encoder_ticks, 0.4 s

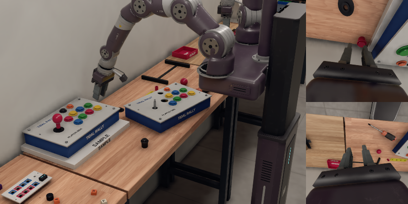R joints 51 1 32 111 0 36 -66, 257 -426 252, 0 0 -100, -26 97 0, 32. L joints 0 49 30 69 2 14 -3, 589 186 78, 32 -1 -95, 3 100 0, 32. Torso joints 838. Base. Camera -471 1559 893, 45 -78 -44, -87 -50 -1
2625,2060,2412,3310,2053,2457,1299,32,2047,2608,2388,2828,2067,2205,2011,32,838,0,0,2048

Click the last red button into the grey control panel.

2626,2060,2412,3310,2052,2456,1298,32,2070,2668,2371,2769,2091,2194,1983,32,838,0,0,2048
